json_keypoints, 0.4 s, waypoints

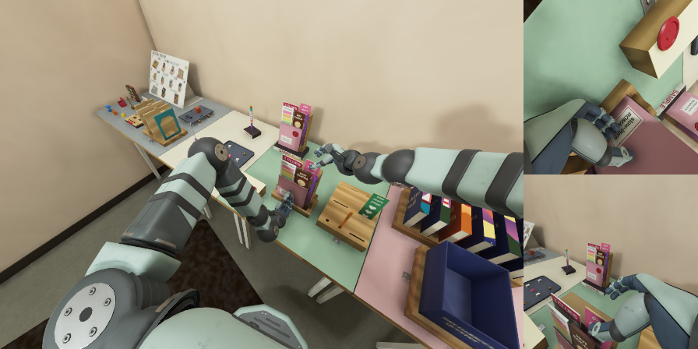R 582 40 264, 9 66 -75, 100 -8 4, 50, tips 12 8 104, 20 70 105, 5 71 105, -9 34 55. L 550 100 66, 97 -15 18, -19 0 98, 25, tips 12 -7 105, 17 -46 102, 3 -45 102, -9 -48 98. Base. Camera 126 32 672, 61 26 -75, 39 -92 0
{"right": {"points": [571.3, -39.1, 353.5, 546.7, 42.8, 262.3, 616.4, 37.2, 265.4], "thumb": [12.3, 7.9, 104.5], "index": [20.3, 70.1, 105.4], "middle": [5.4, 70.6, 105.2], "ring": [-8.5, 33.9, 55.4]}, "left": {"points": [433.2, 117.0, 43.4, 545.6, 99.5, 87.9, 554.0, 99.5, 43.3], "thumb": [12.0, -7.5, 104.8], "index": [16.9, -45.8, 102.0], "middle": [3.5, -45.2, 101.7], "ring": [-9.4, -48.0, 97.6]}, "base": [0.0, 0.0, 0.000]}

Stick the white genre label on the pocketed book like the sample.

{"right": {"points": [571.1, -40.2, 353.6, 546.5, 41.7, 262.5, 616.4, 36.1, 265.6], "thumb": [12.4, 8.3, 104.5], "index": [20.2, 70.1, 105.4], "ring": [-8.5, 34.0, 55.2]}, "left": {"points": [441.8, 129.0, 56.1, 553.3, 111.9, 103.8, 563.1, 111.7, 55.2], "thumb": [11.9, -7.7, 104.8], "index": [17.4, -50.3, 103.2], "middle": [2.5, -50.1, 104.0], "ring": [-9.4, -48.2, 97.7]}, "base": [0.0, -0.1, 0.000]}
